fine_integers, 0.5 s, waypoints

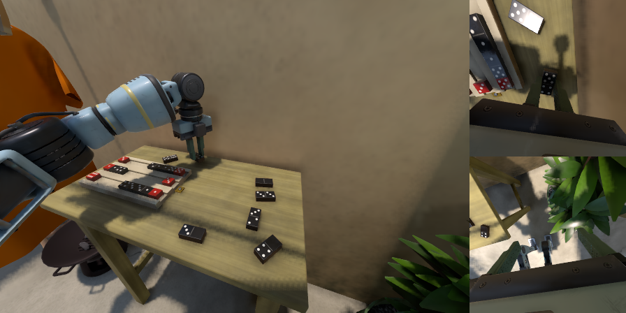R 484 -209 174, 0 0 -100, 0 -100 0, 110. L 691 327 41, 0 0 -100, 93 -36 0, 23. Base. Camera 313 34 296, 80 33 -50, 38 -92 0
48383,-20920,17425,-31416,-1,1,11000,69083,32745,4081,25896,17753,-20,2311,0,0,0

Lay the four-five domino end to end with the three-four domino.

48377,-20907,17429,-31413,-17,-16,11000,62331,37627,6069,24260,19969,-77,30,-42,-3,0
